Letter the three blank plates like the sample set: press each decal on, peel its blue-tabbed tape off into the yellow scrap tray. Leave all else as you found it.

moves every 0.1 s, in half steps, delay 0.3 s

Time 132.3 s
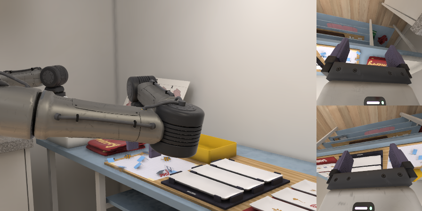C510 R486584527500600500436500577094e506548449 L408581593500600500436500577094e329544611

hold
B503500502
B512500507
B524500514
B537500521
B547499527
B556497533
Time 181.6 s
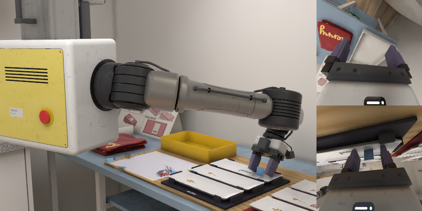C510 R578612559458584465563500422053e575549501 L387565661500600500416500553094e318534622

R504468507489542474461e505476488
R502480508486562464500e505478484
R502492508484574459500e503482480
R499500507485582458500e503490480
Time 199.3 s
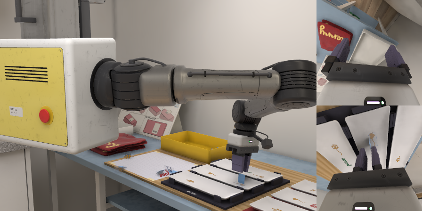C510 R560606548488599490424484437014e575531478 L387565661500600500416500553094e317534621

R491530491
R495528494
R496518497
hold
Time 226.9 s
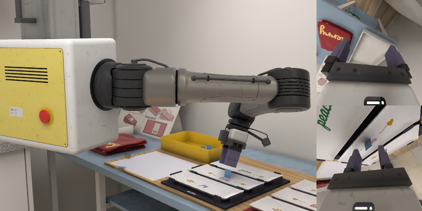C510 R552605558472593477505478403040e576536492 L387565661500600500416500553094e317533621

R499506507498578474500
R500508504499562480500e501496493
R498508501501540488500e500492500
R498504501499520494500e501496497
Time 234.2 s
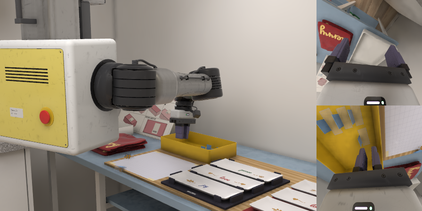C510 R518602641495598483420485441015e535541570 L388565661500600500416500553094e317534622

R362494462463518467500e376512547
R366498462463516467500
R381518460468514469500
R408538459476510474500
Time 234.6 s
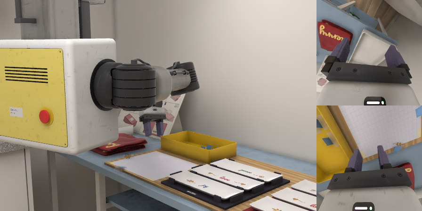C510 R486598633514588454410492457050e511538582 L387565661500600500416500553094e317533622

R453548465486506485500
R487542480495502494500
R505524493
R504508498
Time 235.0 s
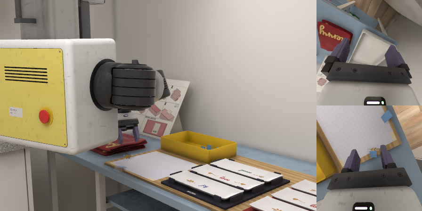C510 R467603626524575439407501464054e493544585 L387565661500600500415500553094e317533621

hold
hold
R502506499504502503500
R504512498509504504500
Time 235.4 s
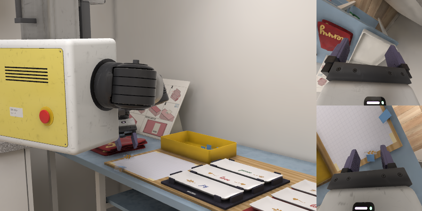C510 R467608625525574438406502465054e491548584 L387565661500600500416500554094e317533622

R506524495513508507500e537496497
R507532492513508509500
R505532493510506506500
R502524495
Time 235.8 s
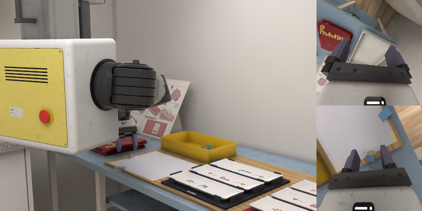C510 R468609624522577440406502466054e494548584 L387565661500600500416500553094e317533621

hold
R500504500
hold
R502500499500500500484
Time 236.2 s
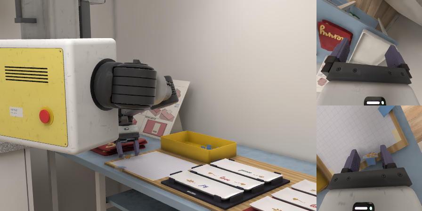C510 R469615623518581444405500470054e500549583 L387565661500600500416500553094e317533621

hold
hold
hold
hold
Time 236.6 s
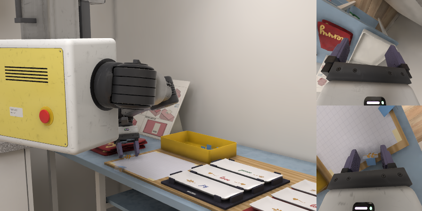C510 R469615623518581444405500470054e500549583 L387565661500600500416500553094e317533621

hold
R500500500500500500497
hold
hold
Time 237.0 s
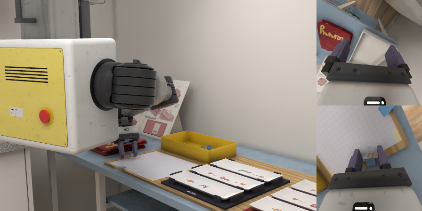C510 R469615623518581444405500470039e500549583 L387565661500600500416500553094e317533621

R499484498
R504470494499498503500
R520458477499490512500
R537456454498480523500
R554464434499472534500e620468466
R561478422500466540500
R570490408500458545500
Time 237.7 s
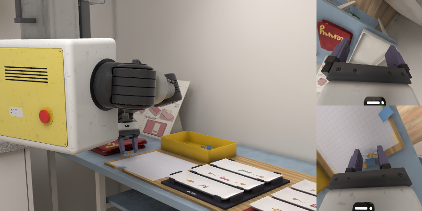C510 R471609620516582445406495465039e511544581 L387565661500600500415500553094e317533621

R576496398501454551500
R582500393504450552500e635506395
R584500392507450553500e624508386
R583502390508448552500e613512373
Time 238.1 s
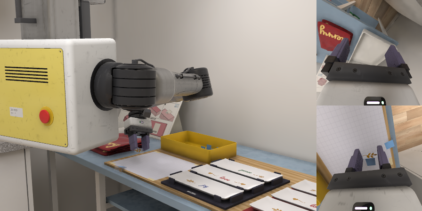C510 R482605606507585448420474446039e531541572 L387565661500600500416500553094e317533621

R583502390510448551500e601510363
R582502391512448550500
R582502393516450548500
R582502393518450549500
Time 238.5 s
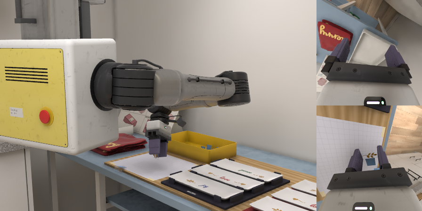C510 R499605584493588452457454422039e556543549 L387565661500600500416500553094e317533621

R582500393520450548500
R581502394521448545500e529490337
R580502397524450544500e513486341
R570504408524456537500e502482362
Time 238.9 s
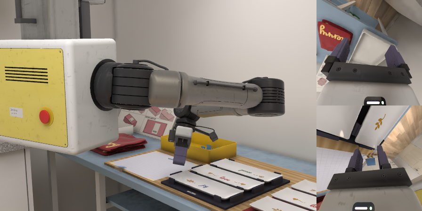C510 R515605562479588458505458410039e572545517 L387565661500600500416500553094e317533621

R560506420521462532500
R551514436518468527500
R541522448516474523500
R527528466510482515500
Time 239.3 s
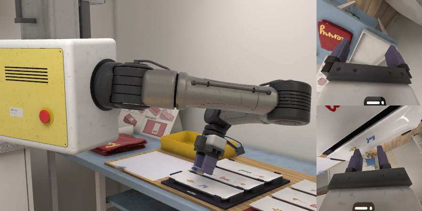C510 R533606538464586463549483414039e575542479 L387565661500600500416500553094e317533621

R515530481505490506514
R506520495
hold
R500500500500500500500
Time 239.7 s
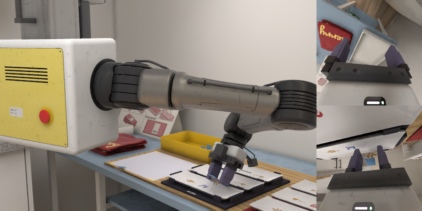C510 R540609529458584465562499422039e573542470 L387565661500600500416500553094e317533621

hold
hold
R500498500
R504484503
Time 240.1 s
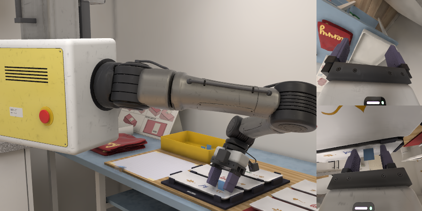C510 R541612528458584465564500423053e573542470 L387565661500600500415500553094e317533621

R505470504499504498500
R505464506494520488500
R504466507489542474461
R502480508486562464500
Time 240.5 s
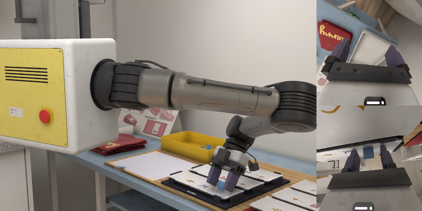C510 R541610529458584465564500423053e573541469 L387565661500600500416500553094e317533621

R500494509484576459500
R499500507485582458500
R499502507487584457500
R499502507489586461500
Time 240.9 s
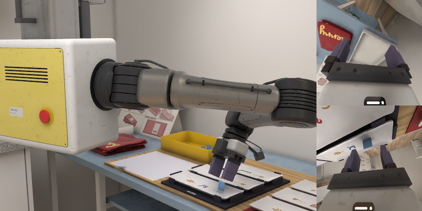C510 R542604530463588470540486410053e573540467 L387565661500600500416500553094e317533621

R499504507494588465500
R499504507497584468500
R497506504498576474500e499492494
R497508504499556480500
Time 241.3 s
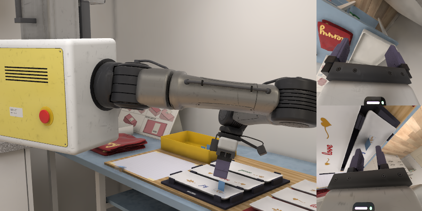C510 R541605531476595480477474406029e572539465 L387565661500600500416500553094e317533621

R499508503501536488500
R498506501502518495500
R500502500
hold
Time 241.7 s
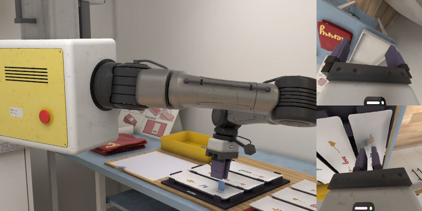C510 R541606533487599489427483433014e572538463 L387565661500600500415500553094e317533621

hold
R500510500
R497522499
R496528497
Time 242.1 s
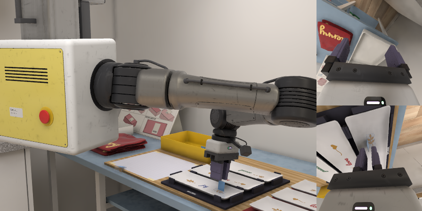C510 R541607533488599490424484437014e572538463 L387565661500600500416500553094e317533621

R496526497
R499516498
hold
hold
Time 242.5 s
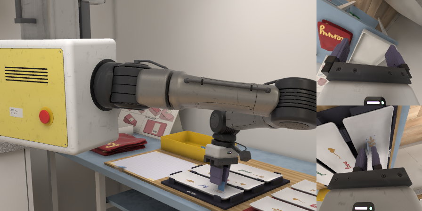C510 R541611532488599490424484437014e572539464 L387565661500600500416500553094e317533621

R500500500500500500485
hold
hold
hold
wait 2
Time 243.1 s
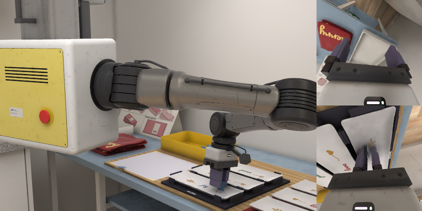C510 R541612532488599490424484437009e572540464 L387565661500600500416500553094e317533621

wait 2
R498498501499500498500
R498496501
R498498501501500497500
hold
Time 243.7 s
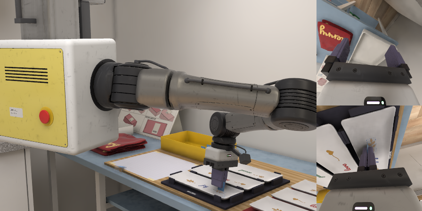C510 R540612532488599490424484437000e572540464 L387565661500600500416500553094e317533621

R499504498
R500506500
R500508500
R498508501
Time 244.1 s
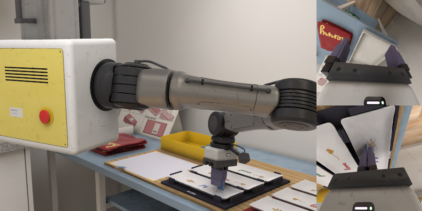C510 R540612532489599490424485437000e572540464 L387565661500600500416500553094e317533621

R498508501502500499500
R498506501
R498492501
R498476505
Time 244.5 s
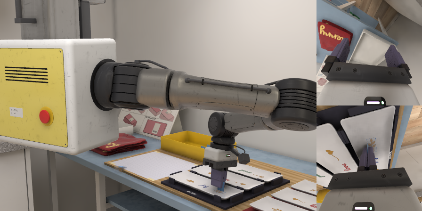C510 R540612532489599490424485437000e572540465 L388565661500600500416500553094e317533621

R498462523
R498458544
R496466567
R493476582
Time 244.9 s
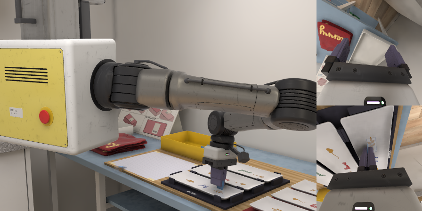C510 R540609533489599491424486437000e572539465 L387565661500600500416500553094e317533621

R491484606
R489488624
R488490639e502504640
R488490639e490502640
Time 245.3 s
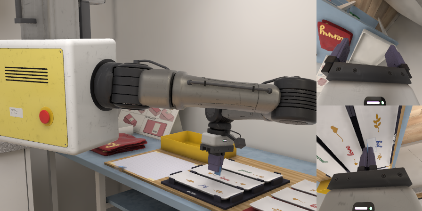C510 R539603545489599491424486437000e575540476 L387565661500600500415500553094e317533622

R488490639e482500633
R487492637e473500628
R488492639
R488490641
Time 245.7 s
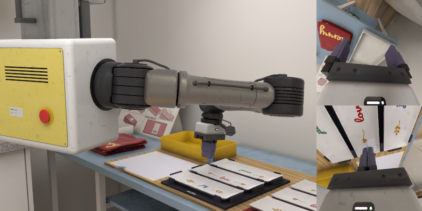C510 R537601575489599490424486437000e574541510 L387565661500600500415500553094e317533621

R490490640
R489492638
R489498638
R488504636502502499500
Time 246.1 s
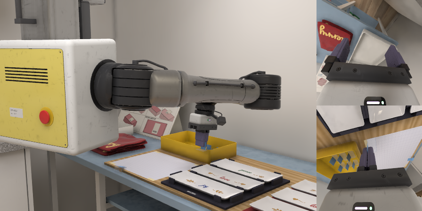C510 R534599604489599490424485437000e565542536 L387565661500600500416500553094e317534622

R490516622e405504604
R494530602
R497552578
R498572553
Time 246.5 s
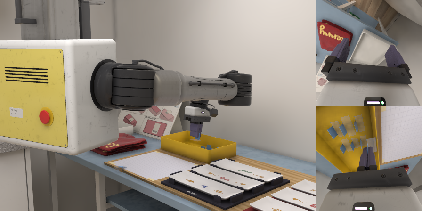C510 R532598629489599490423485437000e553543554 L387565661500600500416500553094e317534622

R500570527
R503552510
R507528501
hold
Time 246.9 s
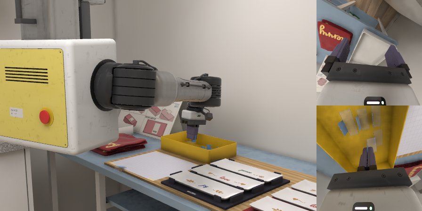C510 R530607646489599491423485438000e533548570 L387565661500600500416500553094e317534622

hold
hold
R500500500500500500515
hold
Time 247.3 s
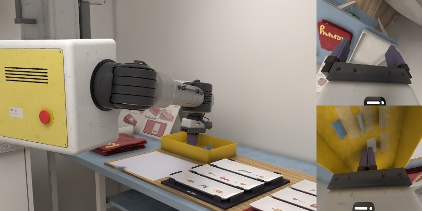C510 R531614647489599491423486438000e529552572 L387565661500600500416500553094e317534622

hold
hold
hold
hold
R500498500
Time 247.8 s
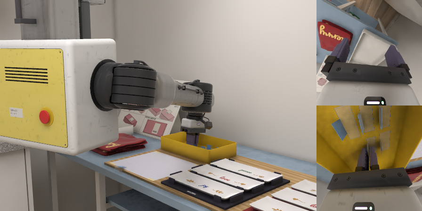C510 R531614647489599491423486438015e529552572 L387565661500600500416500553094e317534622

R503486501
R500468500500502500500
R487442488496510500500
R466428473490524503539
R433438449482540505500e553464468
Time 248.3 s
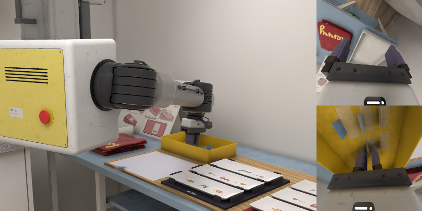C510 R531613647489599491423486438015e529551572 L387565661500600500416500553094e317534622

R407462428476552506500
R391486414471558504500
R388500411471558504500
R388506411470558502500e521514480
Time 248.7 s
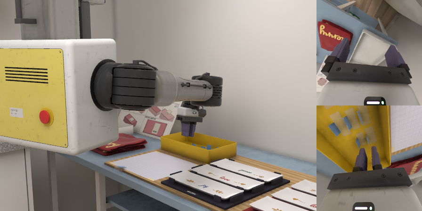C510 R524601642486598487415482451015e537545567 L388565661500600500416500553094e317533621

R388508413466558499500
R389510415465556498500
R387510414464554496500
R386510412463554494500e492522502
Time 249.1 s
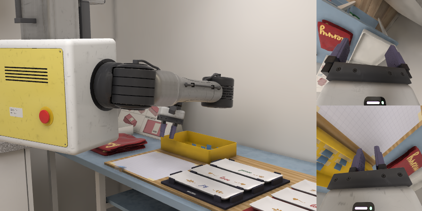C510 R502599625477594476403475493032e544546562 L387565661500600500416500553094e317533621

R389514415463552494500e488522504
R397520422465546493500e485526505
R411526431470538493500
R436530449479526495500
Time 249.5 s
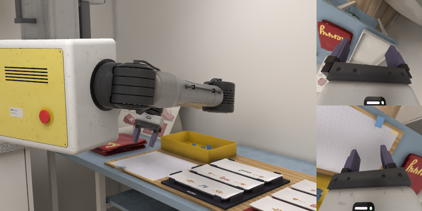C510 R479601608469588464408482536054e544550561 L387565661500600500415500553094e317533621

R465528471487514497500
R487516488496506500500
hold
hold
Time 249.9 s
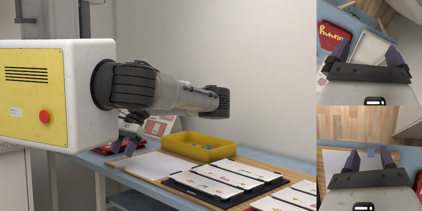C510 R462606594462582456421496561054e541556562 L387565661500600500416500553094e317533621

R500506500496500502500
R500512500492500506500
R498524496488502508500
R497532495486502507500
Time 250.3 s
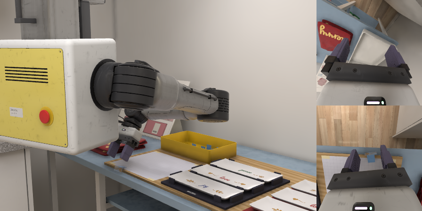C510 R460608592461581456423497563054e540557562 L387565661500600500416500553094e317533621

R495530494491502505500
R495522496496500502500
R496512497
hold
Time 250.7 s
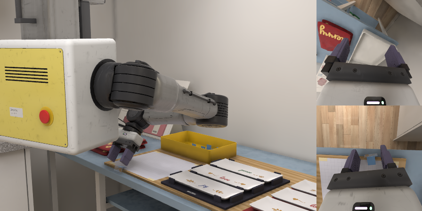C510 R460612592457576450423499564054e539562561 L387565661500600500416500553094e317533621

hold
R500500500500500500484
hold
hold
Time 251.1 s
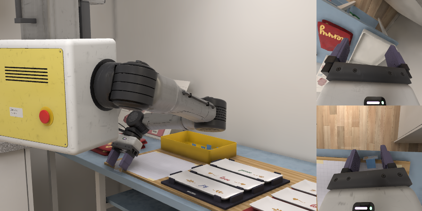C510 R459615591456574449423499564054e538564561 L387565661500600500416500553094e317533621

hold
hold
R500500500500500500497
hold
hold
